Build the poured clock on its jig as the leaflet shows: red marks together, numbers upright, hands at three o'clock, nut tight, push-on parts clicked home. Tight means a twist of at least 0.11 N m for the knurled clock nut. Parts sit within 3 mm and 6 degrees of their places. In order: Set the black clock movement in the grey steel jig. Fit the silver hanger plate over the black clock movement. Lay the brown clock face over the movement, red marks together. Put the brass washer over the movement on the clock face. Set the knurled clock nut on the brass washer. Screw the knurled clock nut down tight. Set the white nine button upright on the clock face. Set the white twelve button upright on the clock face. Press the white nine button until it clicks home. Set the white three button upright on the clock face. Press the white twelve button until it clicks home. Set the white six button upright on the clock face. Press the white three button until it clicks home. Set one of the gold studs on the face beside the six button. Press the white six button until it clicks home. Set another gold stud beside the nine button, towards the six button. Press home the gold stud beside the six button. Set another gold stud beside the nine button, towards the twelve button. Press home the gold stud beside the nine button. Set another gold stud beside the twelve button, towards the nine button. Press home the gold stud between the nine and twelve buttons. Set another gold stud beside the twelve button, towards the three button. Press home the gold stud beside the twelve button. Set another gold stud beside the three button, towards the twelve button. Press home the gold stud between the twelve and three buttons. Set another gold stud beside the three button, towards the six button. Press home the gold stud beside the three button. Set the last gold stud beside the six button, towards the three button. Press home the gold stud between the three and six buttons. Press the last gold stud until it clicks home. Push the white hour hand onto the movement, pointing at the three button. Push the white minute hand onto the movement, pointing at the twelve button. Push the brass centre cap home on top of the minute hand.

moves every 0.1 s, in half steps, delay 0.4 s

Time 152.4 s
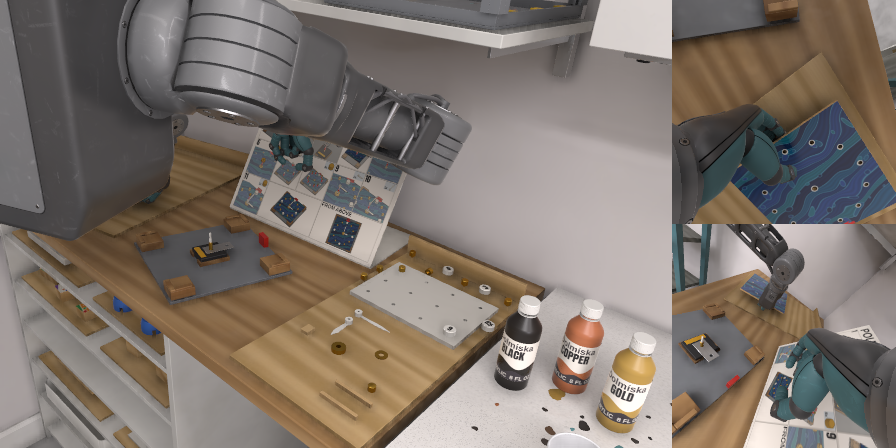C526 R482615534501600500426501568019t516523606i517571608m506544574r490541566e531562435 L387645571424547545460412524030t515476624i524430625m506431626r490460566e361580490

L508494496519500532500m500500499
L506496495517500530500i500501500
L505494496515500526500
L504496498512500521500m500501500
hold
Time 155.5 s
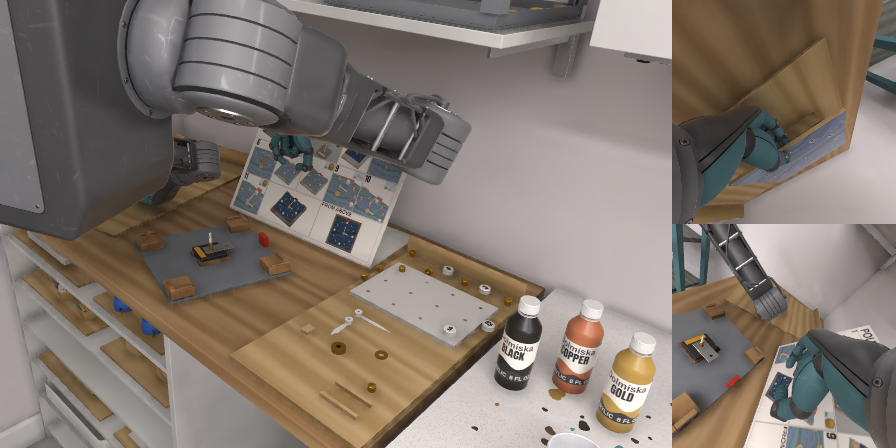C526 R482615534501600500426501568019t516523606i517571608m506544574r490541566e531562435 L389639569415491551508400495002t516451621i523434624m506435624r490460564e381579488

hold
L500494500r500499497
L500488500
L500480497502502501500
L501474496502504501500r500499499
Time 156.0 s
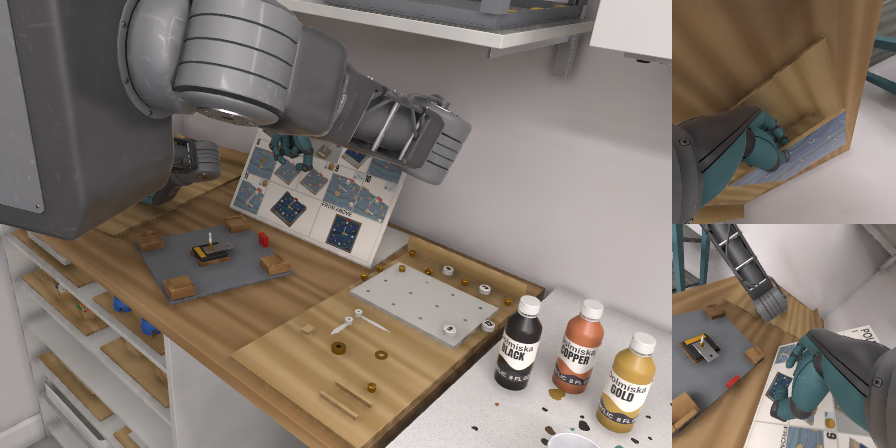C526 R483615534501600500426501568019t516523606i517571608m506544574r490541566e531562435 L390639569415491551507400496001t516451621i523435624m506435624r490460560e381579488

L502470487502508501500
L506472475500514500500
L510476463500520503500
L511480456500524503500
L514482451500526503500
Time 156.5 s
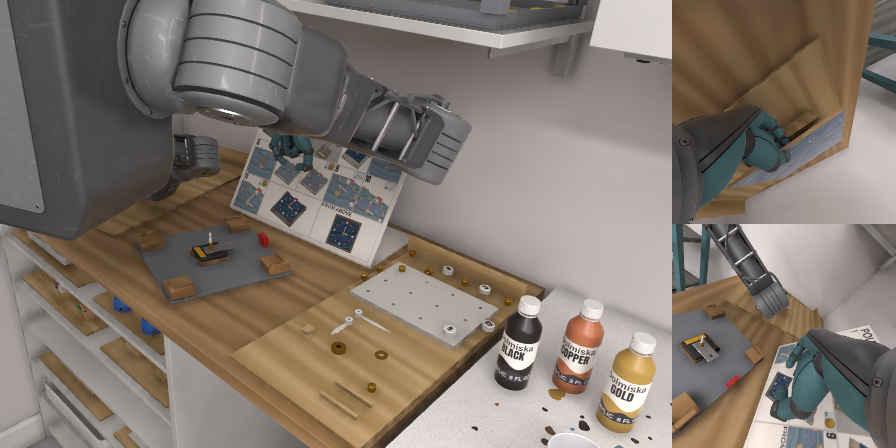C526 R483615534501600500426501568019t516523606i517571608m506544574r490541566e531562435 L390636568415491552507400495002t516452622i523435624m506435624r490458557e376580488

L515484446502530501500
L518486443502532501500
L517486440502534501500
L518488443503536502500
L518490443503536502500
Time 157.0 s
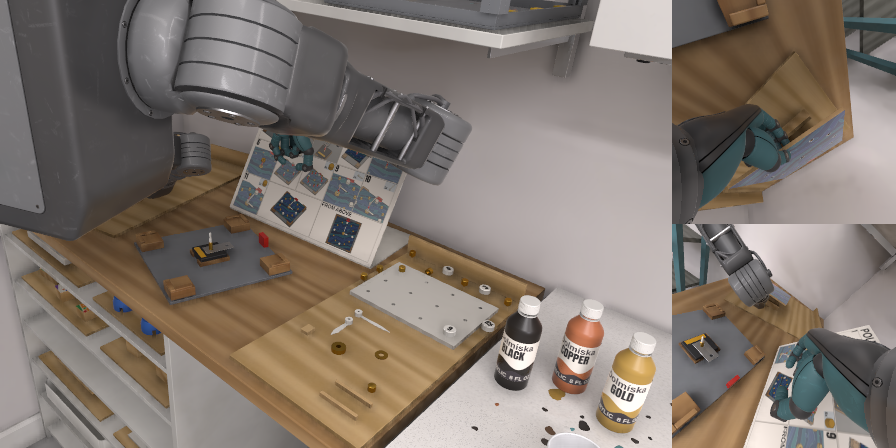C526 R483615534501600500426501568019t516523606i517571608m506544574r490541566e531562435 L393630560426492567506400495002t516452622i523435624m506435624r490458556e359584487

L518492446502536501500
L517492448502534501500
L516494449502534501500t503474484r500499500
L516494449502536501500
L516494452502536501500
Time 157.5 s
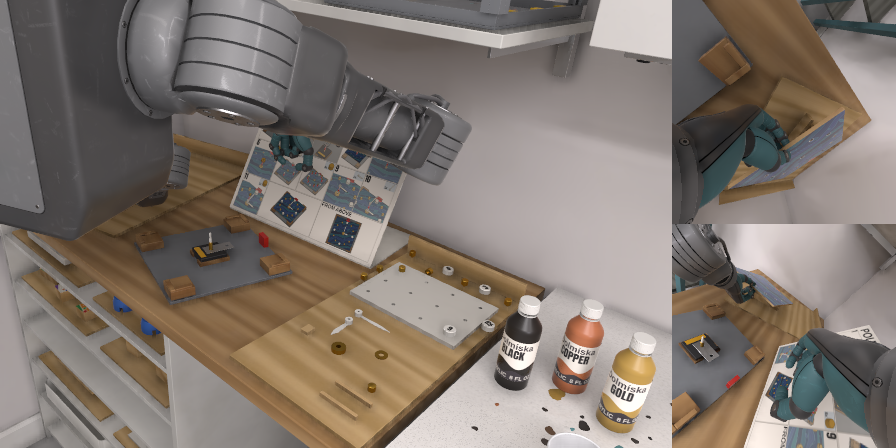C526 R482615534501600500426501568019t516523606i517571608m506544574r490541566e531562435 L398627545450491586504400492002t516452622i523435624m506435624r490458556e343586483

L515494454502536501500
L515496456502536501500
L515498456502536501500
L516498459503536500500
L516498459503536500500
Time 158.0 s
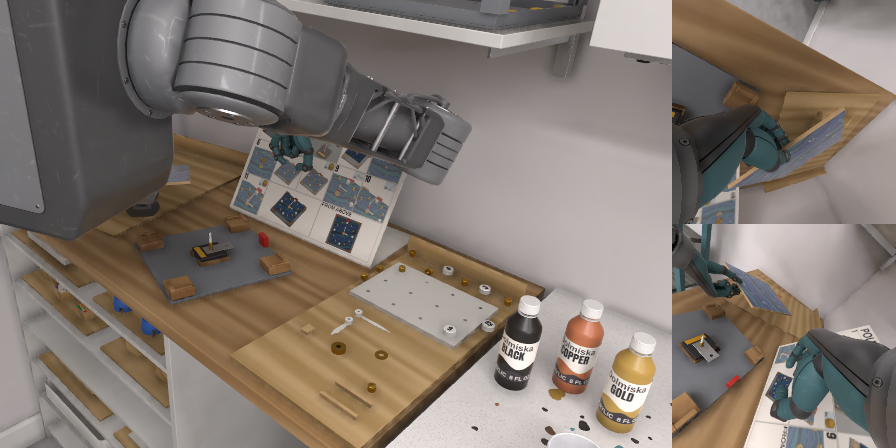C526 R482615534501600500426501568019t516523606i517571608m506544574r490541566e531562435 L403626532479491597502400492002t516452622i523435624m506435624r490457556e331583480

L514498461503536500500
L515498464502536501500
L515498466502534501500
L517498468501536498500
L516500469501536498500
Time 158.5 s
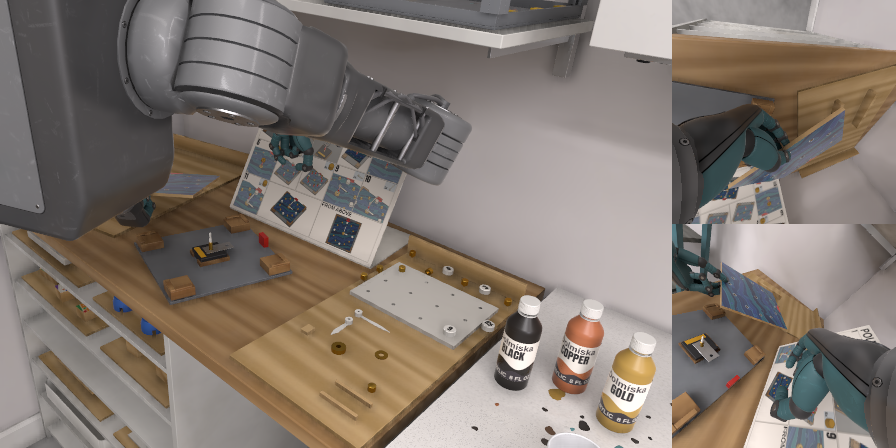C526 R483615534501600500426501568019t516523606i517571608m506544574r490541566e531562435 L408625521511491599499400491002t516452622i523435624m506435624r490457556e322579478

L514500471503536500500
L516500472503536500500t502474485
L516502472501536498500
L514502475500536500500
L515504476500534500500
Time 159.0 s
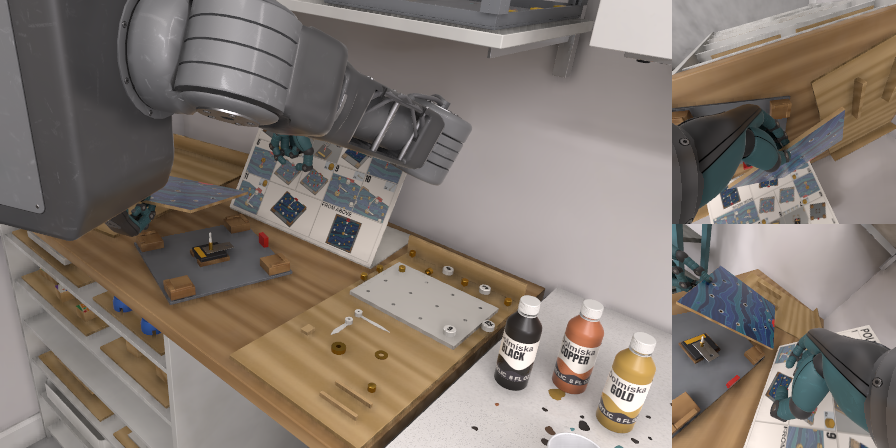C526 R482615534501600500426501568019t516523606i517571608m506544574r490541566e531562435 L413625511542491590496400492002t516452622i523435624m506435624r490457556e313573476

L514504481503532500500
L513504482501530498500
L511504486501528498500e492480504
L510504490501524498500
L509506492501520498500
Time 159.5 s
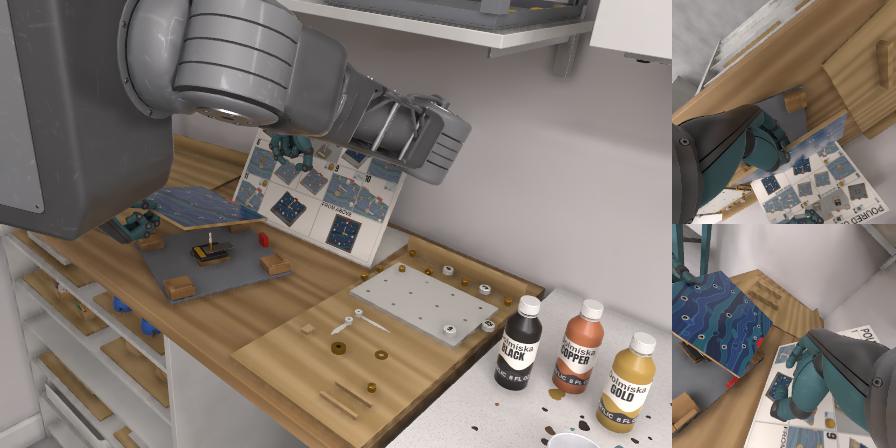C526 R482615534501600500426501568019t516523606i517571608m506544574r490541566e531562435 L418626503568491573493400493002t515453622i523436624m506435624r490457556e307567475

L507508490500516500500
L505508494501512498500
L505508496501508498500
L504506498501506498500
hold
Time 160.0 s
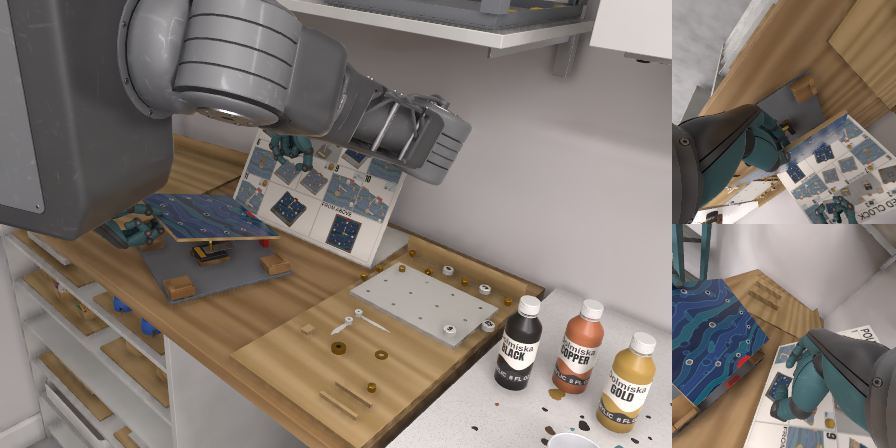C526 R482615534501600500426501568019t516523606i517571608m506544574r490541566e531562435 L422627499582490556491401495002t515453622i523436624m506435624r490457556e305563476

Lt504473483
hold
hold
hold
hold
